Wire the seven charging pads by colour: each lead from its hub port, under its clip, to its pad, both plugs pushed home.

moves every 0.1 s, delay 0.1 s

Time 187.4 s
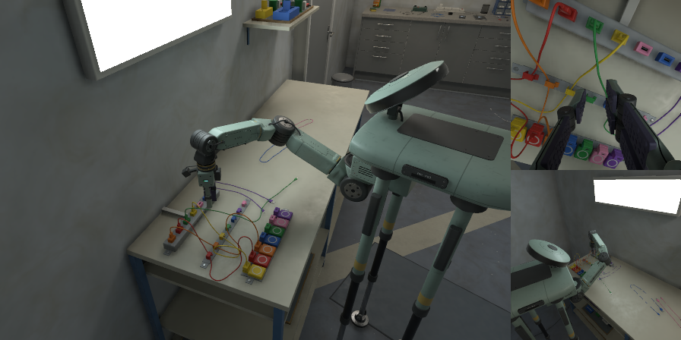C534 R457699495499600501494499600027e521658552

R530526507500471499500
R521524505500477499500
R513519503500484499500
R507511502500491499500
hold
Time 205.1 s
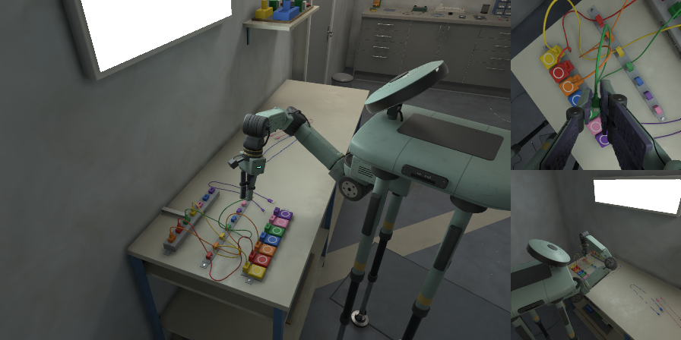C534 R490684483489597481450511586011e533657570

R507536522507527492500e505504509
R508536523508527494500
R510535520508526497500
R510534516507524502500e505506509
R510532511506522507500e501512509
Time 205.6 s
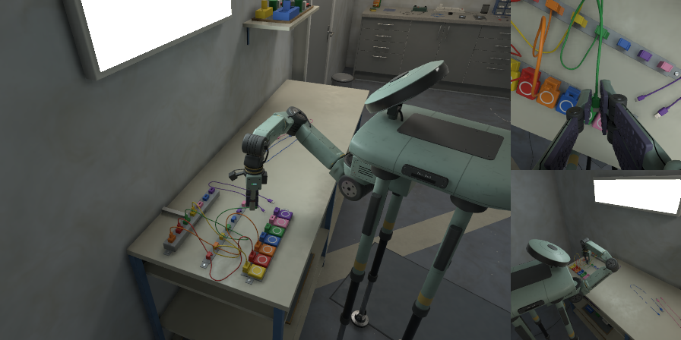C534 R494703493495600497498503600011e536658574

R510530506505520512500e498515507
R510526503504517514500e499509504
R509523501503514514500
R506517501501511511500
R504509500500506506500
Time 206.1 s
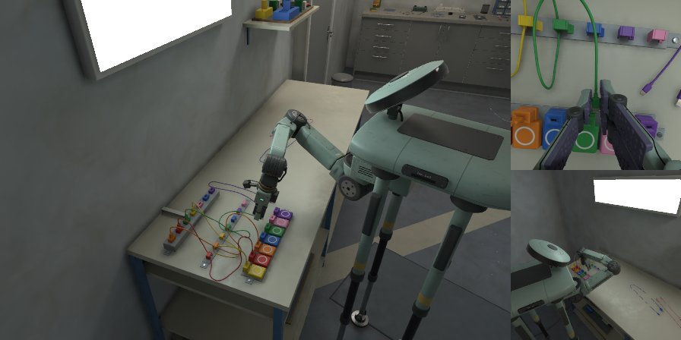C534 R499718496476597510532498595011e536663577

R501503500500502502500
R500500500
hold
hold
hold
R503505498
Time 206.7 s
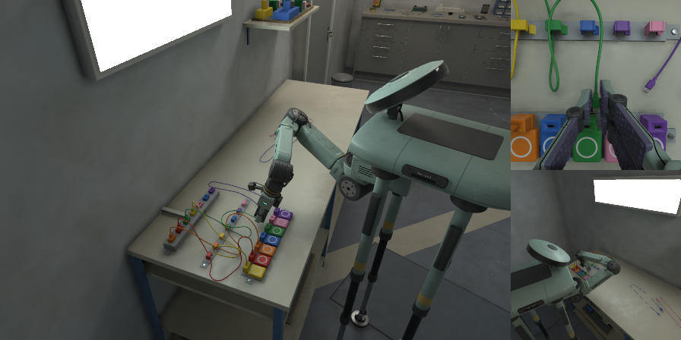C534 R500720496471595512538500593011e537662577

R506510496
R507508496e495506499
R506502498e494510499
R504497499500500498500
R503495498499500497500
